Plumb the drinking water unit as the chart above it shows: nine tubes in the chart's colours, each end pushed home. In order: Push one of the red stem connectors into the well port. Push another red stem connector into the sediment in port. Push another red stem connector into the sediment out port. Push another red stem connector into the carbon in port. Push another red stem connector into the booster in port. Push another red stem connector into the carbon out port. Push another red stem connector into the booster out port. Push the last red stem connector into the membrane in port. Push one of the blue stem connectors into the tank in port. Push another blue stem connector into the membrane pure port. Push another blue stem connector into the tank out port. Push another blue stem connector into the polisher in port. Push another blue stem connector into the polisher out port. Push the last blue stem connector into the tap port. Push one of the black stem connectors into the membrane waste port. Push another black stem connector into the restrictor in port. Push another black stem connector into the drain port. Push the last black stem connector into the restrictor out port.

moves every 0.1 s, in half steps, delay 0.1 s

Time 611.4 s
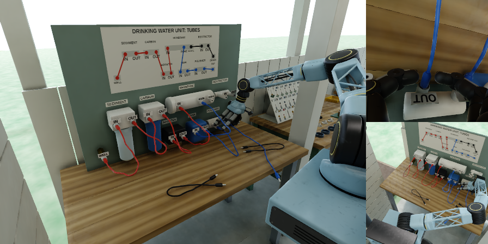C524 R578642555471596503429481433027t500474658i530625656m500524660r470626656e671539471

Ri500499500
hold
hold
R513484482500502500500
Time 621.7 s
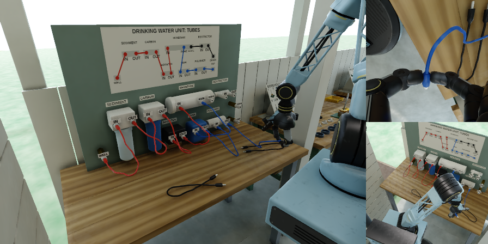C524 R623630477507599510486491599009t500482657i530622659m500514659r470626656e648461421

R508482549507432497500
R507488554508430498500e553518497
R505490557508430498500e564526502
R505496561509432501500e579538508
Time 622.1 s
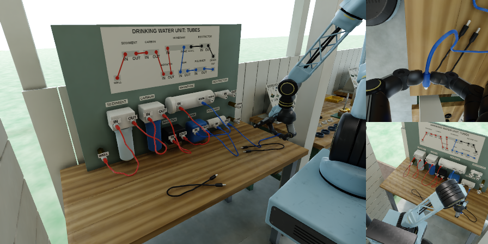C524 R624626488502599517441488580009t500482657i530622659m500514659r470626656e656463419

R503500568510432503500e588550513
R501508571510434503500e598566520
R500510573509438505500e600578523
R499514572509442505500
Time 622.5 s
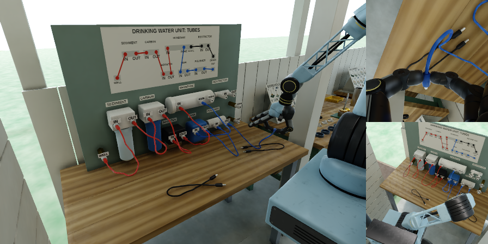C524 R624627502492597521411483543009t500482657i530622659m500514659r470626656e674473422

R499516572508446507500e578582529
R496518572509446508500e559578534
R491522576508448510500e546578540
R485524580509448512500e538586546
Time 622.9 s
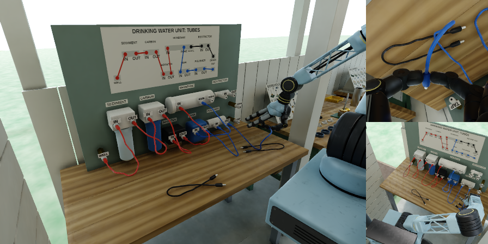C524 R623631518477595519403476501009t500482657i530622659m500514659r470626656e693494430

R478530587508450514500e529594557
R471538595509454517500e519602565
R458544596509460520500e502602574
R451548592508470521500e490596571
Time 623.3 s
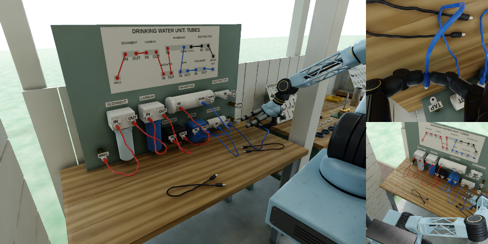C524 R618637534463592514410468471009t500482657i530622659m500514659r470626656e696509440

R451542585506478520500e475582569
R454538580505484519500e474582562
R459528571505488515500e479576550
R464518560e478560540
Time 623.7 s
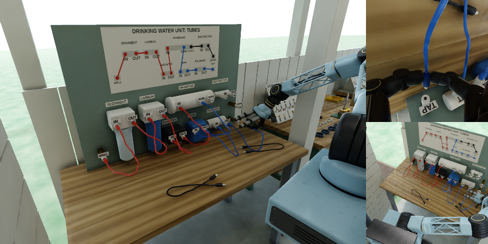C524 R608645552448585510421457457009t500482657i530622659m500514659r470626656e692528454

R472506542503498502500
R486500519502500501500
hold
hold
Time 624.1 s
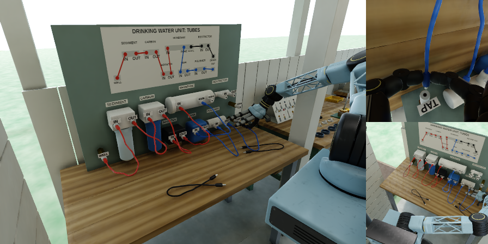C524 R604646559446584510423455455009t500482657i530622659m500514659r470626656e689537460

hold
R492498514
R487498525
R484498530498500499500
